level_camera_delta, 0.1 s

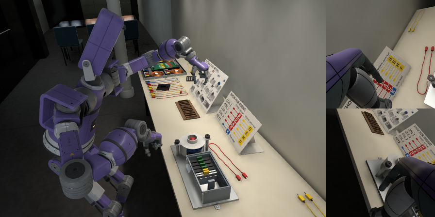R -93 710 854, -1 100 0, 58 0 82, 23, tips 15 20 125, 15 73 125, 6 43 74, -10 40 66. L 171 514 1175, 0 100 0, -92 0 40, 22, tips 15 -21 125, 16 -72 125, 6 -43 74, -10 -40 66. Base. Camera 883, -3 49 87, 100 6 0

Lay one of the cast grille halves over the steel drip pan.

R500500500500500500505t500495501i501506501m500500507r500500500 L500500500500500500499t500500500i500500500m500500500r500500499 B500500500
